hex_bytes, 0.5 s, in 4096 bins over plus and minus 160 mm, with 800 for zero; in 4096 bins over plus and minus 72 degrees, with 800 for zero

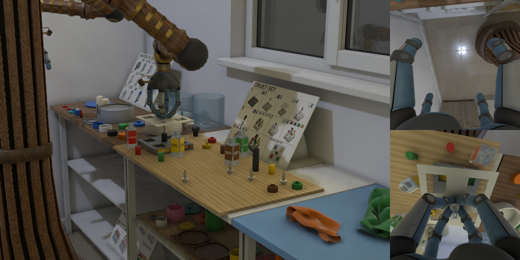R -128 544 2347, 0 100 -1, 12 1 99, 17, tips 0 -19 178, 18 0 177, 0 18 177, -19 0 178. L -772 389 2687, 0 100 0, 94 0 -33, 195, tips 0 110 179, 110 0 179, 0 -110 179, -110 0 179. Base. Camera 698, 0 25 97, 100 0 0

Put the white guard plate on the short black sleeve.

7FF7FEABE800800800FCA800800800800800800800800800800800800800800800800800800000800800800800800800800800800800800800800800800
